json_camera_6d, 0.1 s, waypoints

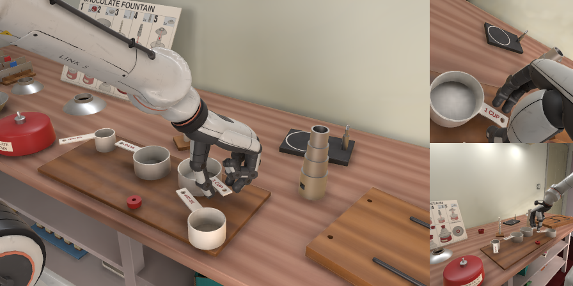R 14 85 841, 0 87 50, 84 -27 47, 36, tips 22 38 176, 34 95 178, 9 95 177, -14 57 94, -30 55 85. Base. Camera 553, 0 -87 -50
{"arm": {"position": [0.014, 0.085, 0.841], "rotation": [-0.538, -0.420, 0.731, 0.843, -0.267, 0.467], "gripper": 0.036, "thumb": [0.022, 0.038, 0.176], "index": [0.034, 0.095, 0.178], "middle": [0.009, 0.095, 0.177], "ring": [-0.014, 0.057, 0.094], "little": [-0.030, 0.055, 0.085]}, "base": [0.000, 0.000, 0.000]}

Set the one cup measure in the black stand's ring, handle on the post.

{"arm": {"position": [0.014, 0.085, 0.841], "rotation": [-0.546, -0.418, 0.726, 0.838, -0.271, 0.474], "gripper": 0.034, "thumb": [0.021, 0.039, 0.176], "index": [0.034, 0.092, 0.178], "middle": [0.009, 0.093, 0.177], "ring": [-0.014, 0.057, 0.093], "little": [-0.031, 0.056, 0.083]}, "base": [0.000, 0.000, 0.000]}
